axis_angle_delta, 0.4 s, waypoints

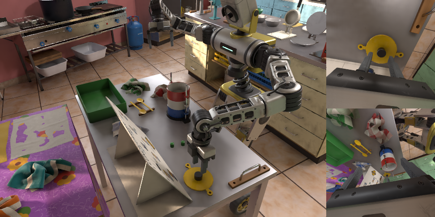R 332 -283 309, 11 41 -91, -97 26 0, 110. L 513 364 71, 0 -1 -100, 3 100 -1, 45. Base. Camera 904 879 757, -36 -75 -56, -89 46 -4

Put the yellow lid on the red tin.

right position: 0.0 0.0 0.0
left position: 0.3 0.3 -0.9; rotation: 0.16 -0.30 0.94 1.1
